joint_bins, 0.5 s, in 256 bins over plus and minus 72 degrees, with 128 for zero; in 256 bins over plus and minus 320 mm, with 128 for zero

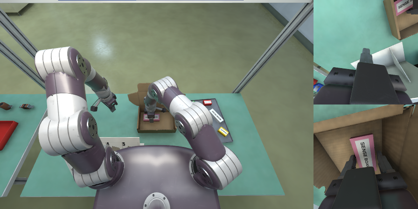R joints -31 65 21 73 -1 21 -59, 435 39 24, 0 0 -100, 100 1 0, 64. L joints 13 20 34 101 -1 26 -51, 399 270 202, -2 0 -100, -63 -77 1, 0. Torso joints 880. Base. Head 0 58. Camera 12 2 881, 53 0 -85, 0 -100 0

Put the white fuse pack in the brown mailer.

128 106 128 143 128 134 127 183 128 128 128 128 128 128 128 0 128 128 128 128 128 128
